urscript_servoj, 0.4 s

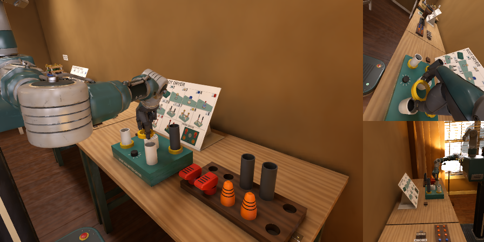R joints 76 93 -81 124 116 -59 -49, 364 -256 172, -2 1 -100, 31 95 0, 51, tips 15 13 124, 24 79 125, 6 80 125, -10 43 56, -22 41 51. Torso joints 612. Base. Camera 1 -892 498, 60 71 -37, 75 -66 -5
servoj([1.3288, 1.6187, -1.4167, 2.1586, 2.0201, -1.0366, -0.8625])
rq_move(118)
set_thumb([0.015, 0.013, 0.124])
set_index([0.024, 0.079, 0.125])
set_middle([0.006, 0.080, 0.125])
set_ring([-0.010, 0.043, 0.056])
set_little([-0.022, 0.041, 0.051])
set_torso([0.612])
set_base([0.000, 0.000, 0.0000])

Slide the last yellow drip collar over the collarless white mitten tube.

servoj([1.2991, 1.6614, -1.4364, 2.0863, 2.0917, -1.0799, -1.0581])
rq_move(157)
set_thumb([0.016, 0.031, 0.121])
set_index([0.023, 0.070, 0.124])
set_middle([0.006, 0.071, 0.123])
set_little([-0.021, 0.041, 0.051])
set_base([0.000, 0.000, 0.0001])
